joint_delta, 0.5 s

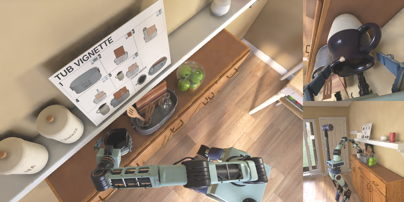R joints -31 51 0 57 -42 80 105, 664 171 170, 30 -59 -75, 89 45 0, 138. Torso joints 400. Base. Camera 422 230 1154, 17 -32 -93, -88 -48 0

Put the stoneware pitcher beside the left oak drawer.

R435441503516514576521500 B500500500
